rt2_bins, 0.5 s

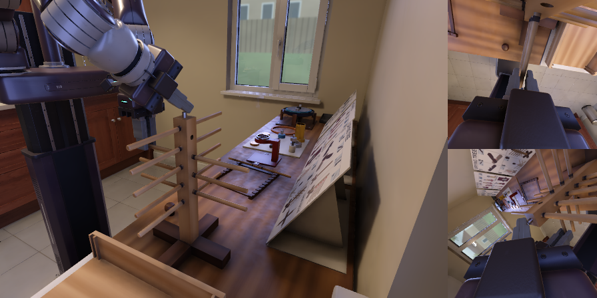R 595 -77 370, 4 81 -59, -28 -56 -78, 0. L 472 -80 263, 0 0 -100, 7 -100 0, 16. Base. Camera 921 -453 469, -49 79 -37, 85 53 2

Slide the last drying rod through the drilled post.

0 128 128 128 128 128 128 254 118 196 130 128 128 126 212 128 128 128
